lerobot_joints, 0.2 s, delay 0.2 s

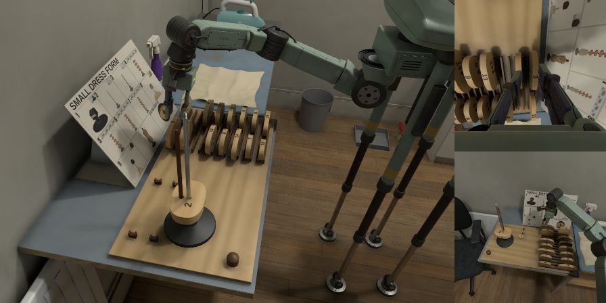R joints 15 106 -78 62 -85 101 -35, 844 196 154, 12 4 -99, 99 -10 12, 30. Torso joints 602. Base. Camera 643 1059 756, 3 -76 -65, -100 -8 4
{"j1.pos": 14.7, "j2.pos": 105.7, "j3.pos": -78.4, "j4.pos": 62.1, "j5.pos": -85.3, "j6.pos": 101.1, "j7.pos": -35.1, "grip.pos": 25, "t1.pos": 602.5, "forward.pos": 0.0, "left.pos": 0.0, "turn_left.pos": 0.0}

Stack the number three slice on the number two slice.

{"j1.pos": 12.1, "j2.pos": 102.3, "j3.pos": -81.0, "j4.pos": 51.7, "j5.pos": -84.5, "j6.pos": 103.2, "j7.pos": -42.7, "grip.pos": 25, "t1.pos": 602.4, "forward.pos": 0.0, "left.pos": 0.0, "turn_left.pos": 0.0}
